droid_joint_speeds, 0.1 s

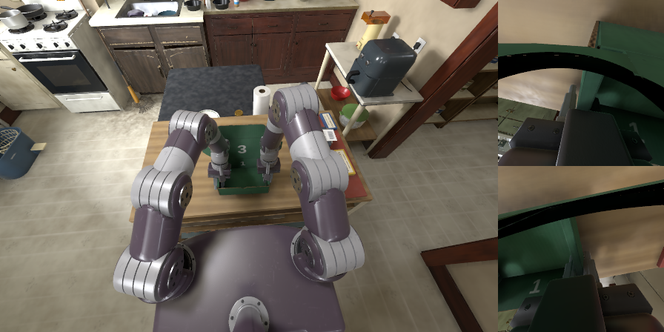R joints -9 53 7 106 1 22 11, 408 -133 946, -13 -2 -99, -5 -100 2, 13. L joints -17 57 19 81 -4 42 17, 407 91 921, -29 14 -95, -9 -99 -12, 20. Torso joints 852. Base. Head -6 58. Camera 7 -7 1714, 53 -5 -85, -10 -99 0

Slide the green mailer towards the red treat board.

[0.00, 0.00, 0.00, 0.00, 0.00, 0.00, 0.00, 1.00, -0.01, -0.01, 0.01, 0.01, -0.02, -0.02, 0.06, 0.82, -0.001, 0.000, 0.000, 0.00, 0.00, 0.00]
